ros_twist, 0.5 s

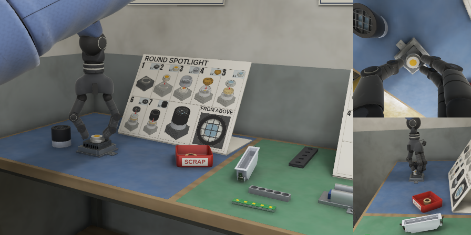R 706 -126 62, 0 0 -100, 58 -82 0, 40, tips 0 -32 177, 15 31 178, -15 30 178. Base. Camera -357 -812 402, 90 36 -23, 38 -93 1

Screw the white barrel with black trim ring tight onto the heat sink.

twist: {linear: {x: 0.006, y: 0.083, z: 0.068}, angular: {x: 0.00, y: 0.00, z: 0.00}}
gripper: {position: 0.071}
thumb: {thumb_x: 0.000, thumb_y: -0.032, thumb_z: 0.000}
index: {index_x: 0.000, index_y: 0.029, index_z: 0.000}
middle: {middle_x: 0.000, middle_y: 0.029, middle_z: 0.000}
cmd_vel: {linear: {x: 0.000, y: 0.000}, angular: {z: 0.000}}
